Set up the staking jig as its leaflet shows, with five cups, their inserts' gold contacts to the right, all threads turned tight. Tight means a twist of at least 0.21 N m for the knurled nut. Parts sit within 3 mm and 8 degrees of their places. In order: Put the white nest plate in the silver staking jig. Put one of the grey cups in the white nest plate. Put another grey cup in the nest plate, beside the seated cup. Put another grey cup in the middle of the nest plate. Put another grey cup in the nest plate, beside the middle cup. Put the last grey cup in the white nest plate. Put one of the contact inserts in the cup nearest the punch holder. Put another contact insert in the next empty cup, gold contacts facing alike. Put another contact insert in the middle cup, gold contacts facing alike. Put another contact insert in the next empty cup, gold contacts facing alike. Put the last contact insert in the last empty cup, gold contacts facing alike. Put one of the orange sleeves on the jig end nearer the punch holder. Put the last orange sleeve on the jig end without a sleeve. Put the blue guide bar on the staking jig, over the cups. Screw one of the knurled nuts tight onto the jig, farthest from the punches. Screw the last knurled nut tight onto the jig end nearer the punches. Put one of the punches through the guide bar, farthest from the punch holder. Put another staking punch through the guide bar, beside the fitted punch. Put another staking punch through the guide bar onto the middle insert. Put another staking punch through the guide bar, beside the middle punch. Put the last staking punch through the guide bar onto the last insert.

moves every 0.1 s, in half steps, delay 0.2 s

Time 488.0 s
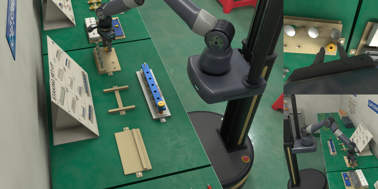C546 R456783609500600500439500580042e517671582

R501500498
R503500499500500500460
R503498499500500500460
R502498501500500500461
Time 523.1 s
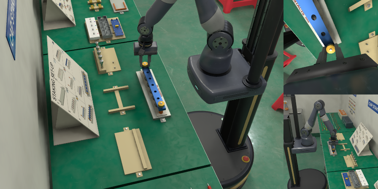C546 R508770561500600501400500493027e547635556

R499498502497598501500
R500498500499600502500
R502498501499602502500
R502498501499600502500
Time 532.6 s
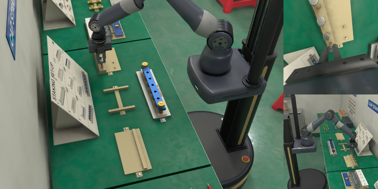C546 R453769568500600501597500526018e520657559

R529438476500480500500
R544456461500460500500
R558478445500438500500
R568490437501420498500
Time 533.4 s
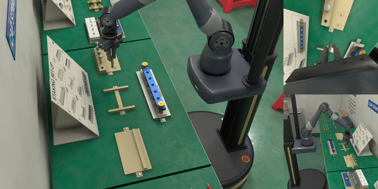C546 R472754550500600501554499584018e539640549

R561500444500404500500
R560498446501404498500
R558498445501404498500
R559500443501402498500
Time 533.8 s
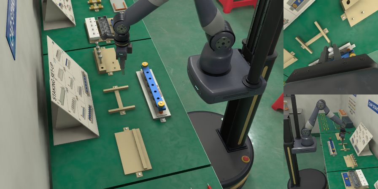C546 R485754538499600501484499599018e547635544

R561500444501404498500
R563500443499402497500
R565498440498404499500
R569500435500404500500
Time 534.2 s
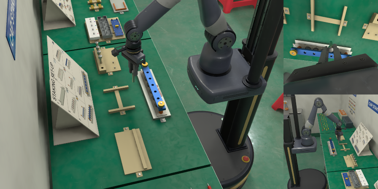C546 R498754525499600501421499562018e555632539

R573500432500410500500
R569500435501422498500
R553502452498446499500
R536504468498468499500
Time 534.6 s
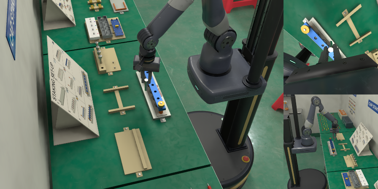C546 R514754511499600501400499496018e563629534

R519504482498484499500
R508502493
hold
R500498500500500500500
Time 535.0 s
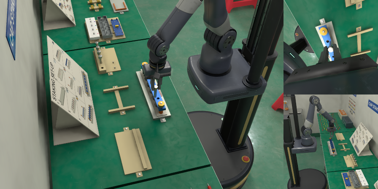C546 R521755504500600500403500474018e565629533

hold
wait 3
R501500503
R500500504
hold
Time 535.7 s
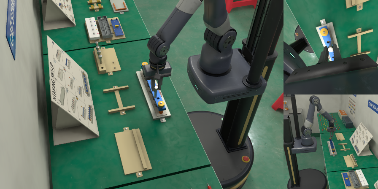C546 R521755504500600500404500474018e564629532

hold
R500498500
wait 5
R509502504
R516504507499500497500
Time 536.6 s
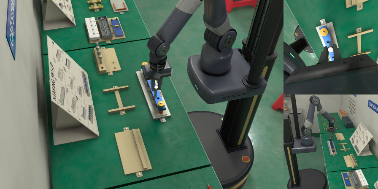C546 R521755504500600500403500474018e564629533

R515504507
R511506505
R507510503
R502512501
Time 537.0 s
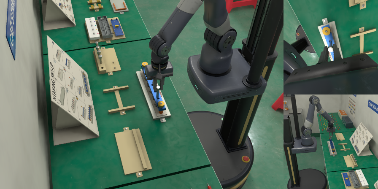C546 R523756505501600499403501474018e565629533

R500518500
R499524502
R499530502
R499532502
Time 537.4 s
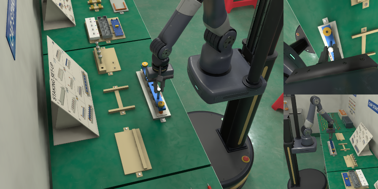C546 R524761505501600500403501474018e562630531

R502526501
R502514501
R501506503
hold
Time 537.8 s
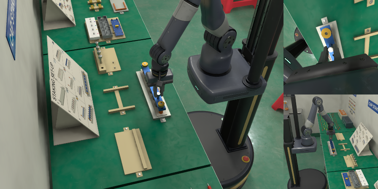C546 R524766505501600500403501474018e557633528

hold
R502500501500500500511
hold
hold
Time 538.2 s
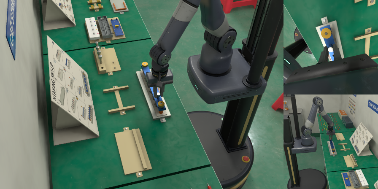C546 R524767505501600499403501474021e557633527

R499498502
hold
hold
hold
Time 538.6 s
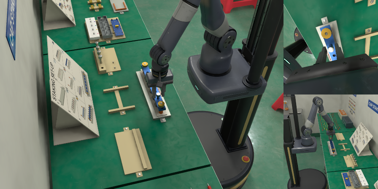C546 R524767505501600500403501474029e557633528

R501482503
R498464505500500500503
R482452520500502500500
R464452541500506500500
R445466558500510500500
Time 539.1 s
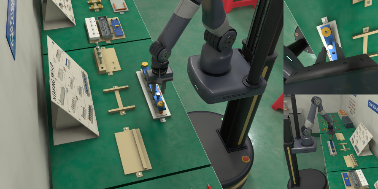C546 R522760507501600500403501474032e561630532

R434484569500512500500
R427496574500514500500
R424500580502516501500
R422500579502516501500
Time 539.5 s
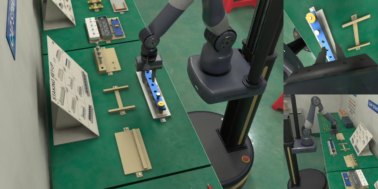C546 R508755521501600499401501483032e558630539

R425500578502518501500
R425500578502520501500
R424500580502520501500
R425500578501520503500
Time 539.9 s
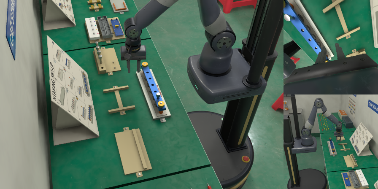C546 R491755538501600499400501497032e548634545

R425500578501518503500
R425500578502518501500
R423500577502518501500
R426498576500518500500
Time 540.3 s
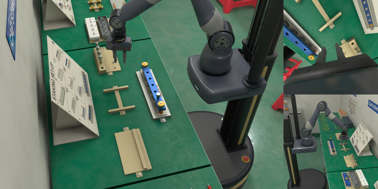C546 R474756555500600499401501511032e538641552

R425500578500516500500
R429510573501512503500
R438520564501510503500
R459530543
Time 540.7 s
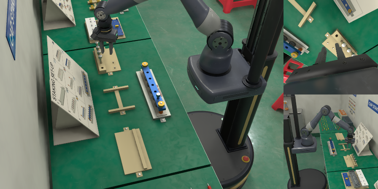C546 R457757572500600499403501523032e527650560

R479536521502502501500
R492526507502502501500
R499512502
R502502501
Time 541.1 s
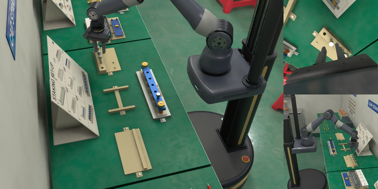C546 R451764578501600500403501526032e521658564

hold
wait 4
R503498499
R503498497
hold
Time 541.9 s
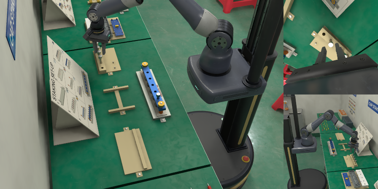C546 R451764578500600500403500526032e521658564

hold
R502498501
hold
R500504500
R500512500
R500522500
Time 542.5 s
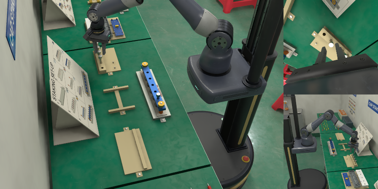C546 R451764578500600500403500526032e520658564

R500528500
R500526500
R500518500
R503510499
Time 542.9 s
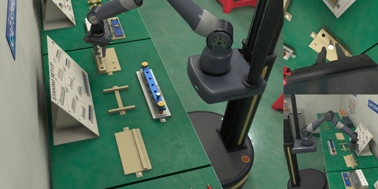C546 R451769578500600500403500526032e518661564

R503502499
hold
R502498501499500502468
hold
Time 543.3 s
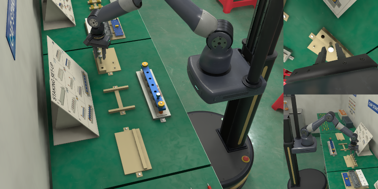C546 R451772577500600500403500526032e518662564

hold
hold
hold
hold
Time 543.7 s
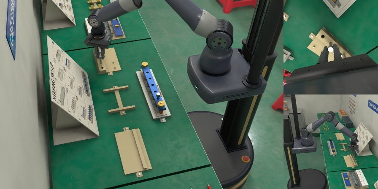C546 R451772578500600499403500526018e518662564

R500480500
R503460499
R507436494
R515422487500498500500
R536434468501494498500
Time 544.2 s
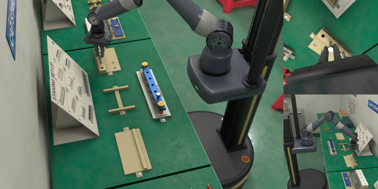C546 R451766577500600499403500526018e521658564

R559458448501490498500
R574480435500486500500
R579492428500484500500
R580498426500482500500
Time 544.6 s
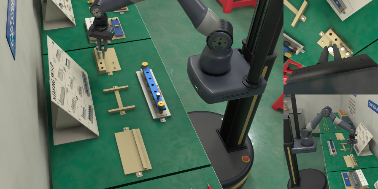C546 R460754569500600500402500520018e532646558

R581498425498480499500
R580498426499478497500
R582500425501478498500
R582500425500478500500
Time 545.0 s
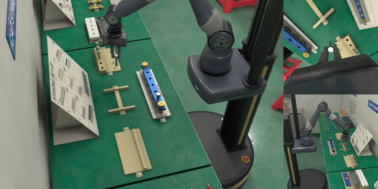C546 R478753552500600500400500506018e543637550

R582498425498478499500
R580498426498478499500
R580500426500480500500
R580500426500482500500
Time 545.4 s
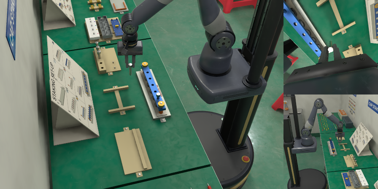C546 R495753536500600500401500489018e554631543

R576500429498484499500
R563502443499488497500
R545504459499494497500
R524504476498498499500
